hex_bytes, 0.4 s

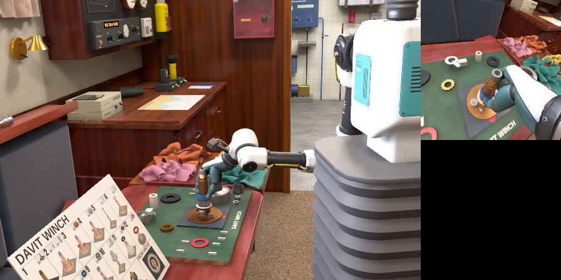R -44 574 1335, -33 92 -21, -52 0 85, 32, tips 15 23 124, 24 70 126, 6 70 125, -10 42 56, -22 42 51. Base. Camera 677, -1 28 96, 100 4 0

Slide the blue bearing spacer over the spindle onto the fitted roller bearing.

8018017FC8168067CBADC7DA7158348188B883080082D80B800800800800800800800800800
